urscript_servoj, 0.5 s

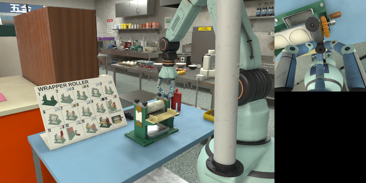R joints 12 13 121 1 42 121, 385 -85 199, 0 0 -100, -70 -72 0, 19, tips 0 -18 147, 16 9 146, -16 8 147. Torso joints 310. Base. Camera -286 672 501, 74 -61 -27, -64 -77 0
servoj([0.2154, 0.2196, 2.1105, 0.0261, 0.7277, 2.1104])
rq_move(220)
set_thumb([0.000, -0.018, 0.147])
set_index([0.016, 0.009, 0.146])
set_middle([-0.016, 0.008, 0.147])
set_torso([0.310])
set_base([0.000, 0.000, 0.0000])

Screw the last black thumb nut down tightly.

servoj([0.2158, 0.2209, 2.1072, 0.0197, 0.7326, 2.9267])
rq_move(207)
set_thumb([0.000, -0.022, 0.147])
set_index([0.020, 0.011, 0.146])
set_middle([-0.020, 0.010, 0.147])
